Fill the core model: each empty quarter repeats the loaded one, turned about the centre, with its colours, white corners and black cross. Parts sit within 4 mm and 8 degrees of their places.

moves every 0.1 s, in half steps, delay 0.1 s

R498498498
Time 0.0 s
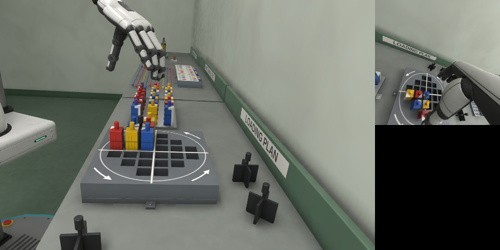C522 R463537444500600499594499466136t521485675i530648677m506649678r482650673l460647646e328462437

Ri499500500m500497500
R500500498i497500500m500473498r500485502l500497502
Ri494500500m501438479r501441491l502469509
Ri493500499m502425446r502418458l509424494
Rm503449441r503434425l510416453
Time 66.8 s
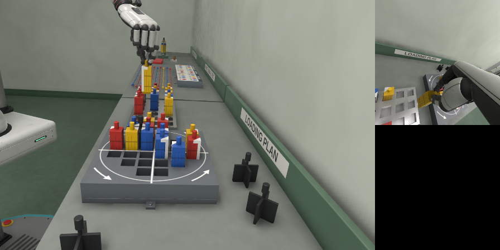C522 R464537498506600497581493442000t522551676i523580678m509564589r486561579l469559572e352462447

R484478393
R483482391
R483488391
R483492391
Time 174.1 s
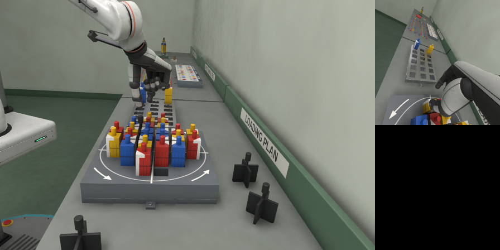C522 R469566464499600508543493590020t521537676i521597678m509560603r486557594l470556584e366464436

R508498602501506496500m500501502
R508498604501506496500m500502502
R508500602
R508500604502504498500
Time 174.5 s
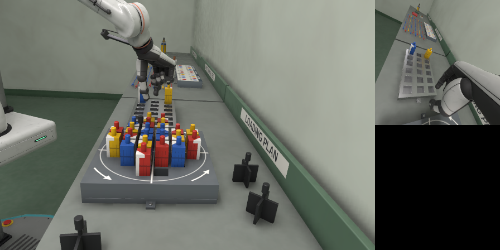C522 R472566487500600508546493588021t521537676i521597678m509561605r486557594l470556584e366464440

R510498604502506498500
R510498604501506496500
R509498602501506496500
R509498602502506498500
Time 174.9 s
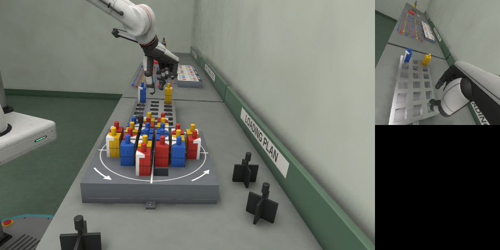C522 R474566510501600507549493587021t521537676i521597678m509562605r486557594l470556584e369465446

R510498604502504498500
R510498604502504498500
R510498604501506496500
R510498604501506496500
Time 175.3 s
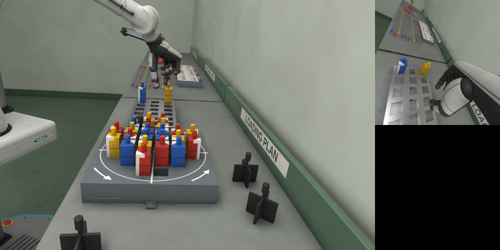C522 R477566532501600506552494585021t521537676i521597678m509562605r486557594l470556584e375468454

R510498604502504498500
R510498604502504498500
R510500604502506498500
R509500600
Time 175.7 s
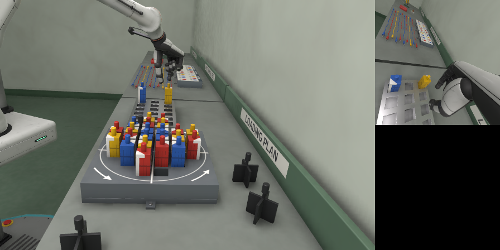C522 R479566556502600506556494583021t521537676i521597678m509562605r486557594l470556584e381474464

R509504588501504496500
R509510574
R505516550
R503520528
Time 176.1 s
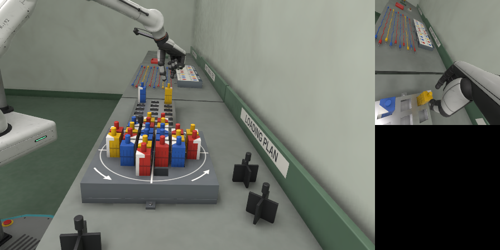C522 R481568574503600505557494582021t521537676i521597678m509562605r486557594l470556584e386481475

R502512510
hold
hold
hold
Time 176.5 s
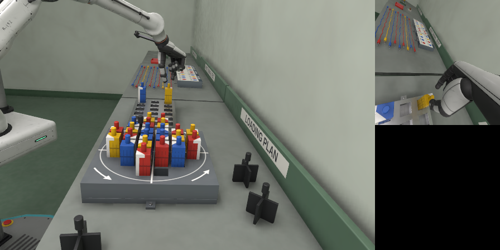C522 R482570576504600506557493582021t521537676i521597678m509562605r486557594l470556584e388484477

hold
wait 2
R499498496
hold
hold
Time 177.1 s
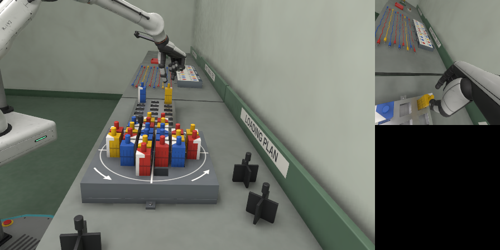C522 R482570576504600506557493582021t521537676i521597678m509562605r486557594l470556584e388483477

hold
R500504498t500504500i500495500
R499512496
R499516496500500502500t500504500i500495500
R499514496t500504500i500495500
